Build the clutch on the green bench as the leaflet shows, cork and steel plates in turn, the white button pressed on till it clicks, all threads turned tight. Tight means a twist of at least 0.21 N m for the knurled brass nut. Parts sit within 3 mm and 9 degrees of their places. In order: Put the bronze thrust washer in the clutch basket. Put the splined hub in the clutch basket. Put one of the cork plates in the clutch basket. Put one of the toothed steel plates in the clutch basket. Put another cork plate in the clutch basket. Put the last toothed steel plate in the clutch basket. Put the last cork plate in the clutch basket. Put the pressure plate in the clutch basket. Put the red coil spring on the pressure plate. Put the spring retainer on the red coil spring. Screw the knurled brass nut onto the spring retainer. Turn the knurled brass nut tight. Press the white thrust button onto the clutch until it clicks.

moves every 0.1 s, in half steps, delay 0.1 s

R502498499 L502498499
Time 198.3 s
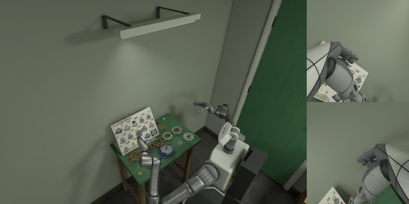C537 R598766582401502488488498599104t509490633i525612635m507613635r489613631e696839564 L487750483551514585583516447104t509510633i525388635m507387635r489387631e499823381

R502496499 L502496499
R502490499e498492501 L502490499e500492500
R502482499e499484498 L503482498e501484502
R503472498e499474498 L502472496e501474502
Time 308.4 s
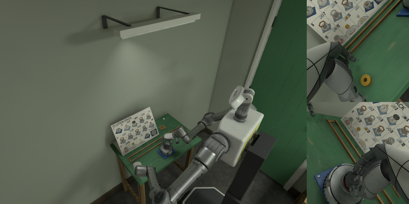C537 R524818513498600502407498537032t515527634i526575635m507575635r489544571e624775551 L466831457498600505535505406073t509510633i516388634m506453582r489457571e511746358

R502486499 Lt501494501i500503501
R504464500e487486510 Lt502491501i500506501
R505448516498504504500e496482521 L503496501t502489501i500509501
R505444544491508508500 Lt502489500i500510500
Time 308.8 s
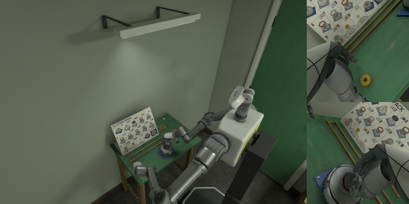C537 R524815513498600502407497538032t515527634i526575635m507575635r489544571e623774552 L466831457498600505535505406066t510504634i516392635m506453580r489457571e511746358

R510458574486512511500 Lt502490498i500510500
R511482599483516515500 L504496500t502491495i500510497
R513504609480518517500 Lt502491491i500510493
R512512612478518518500e573500531 L502496499t503491490i500509490
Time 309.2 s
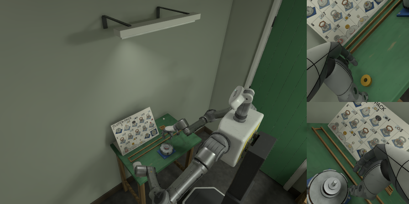C537 R525807526490599494411494545032t515527634i526575635m507575635r489544571e631772559 L466831457498600505535506406044t512490632i516406635m506453580r489457571e511746358

R512516612481518519500e568498524 Lt502490493i500509491
R511522610481520519500e560502515 Lt501498497i500504495
R511528610481520519500 L504506500t500500499i500504498
R512530608481518519500 L507524500i500503500
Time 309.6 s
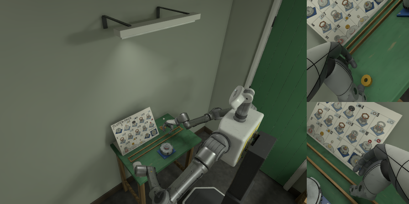C537 R526810549477595481419492558032t515527634i526575635m507575635r489544571e646772564 L466831457498600505535506406028t515479622i517418624m506453580r489457571e511746358

R515532608481518519500 L507536500t500499500i500503500
R513532609481520519500 L505538501t500498500
R512532608481520519500 L504528502t500499501i500501500
R512532608480520517500 L503518501t500497500i501504499m500500498r500500498
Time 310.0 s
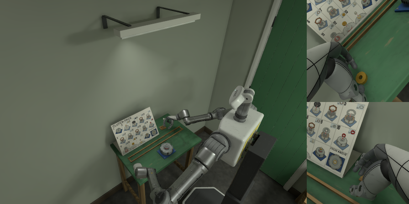C537 R528816568464589473427491567032t515527634i526575635m507575635r489544571e654773564 L466836457498600505535505406027t515481622i517421623m506453580r489457571e512750360

R512532608483520518500e499494505 L500506500t500498500i500503500m501500500r500500501
R511532606483520518500e491492508 L502504499t501495500i501505500m500500501r500500501
R511532606483520518500 Lt501492501i501507501m500500501r500500501
R508534605480520517500 Lt502489501i501510501
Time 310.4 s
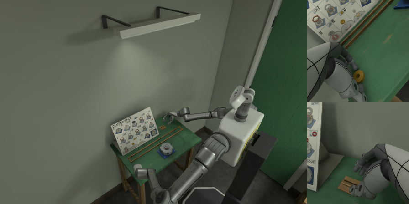C537 R529823593448578466439493579032t515527634i526575635m507575635r489544571e655772566 L467839457498600505535505406023t515479622i517425623m507453580r489457572e512751361

R509532602480518517500 Lt502489501i501510500
R508532598482518516500 Lt500501500i500501499
R507528585485516514500 Lt500498499i501504497m500500499r500500498
R506522567489514509500 Lt500496499i501505497m500500496r500500497
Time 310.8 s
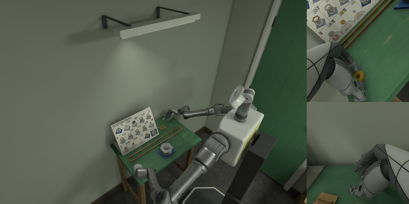C537 R530829614434566463450499586032t515527634i526575635m507575635r489544571e648765571 L466839457498600505535505406014t516472622i518431625m507453580r489457572e512751361

R508508551496510505500 Lr500500497
R507498526498506501500 Lt500495500m500500497r500500497
R504496507 L503490498m500500497r500500497
L503468498
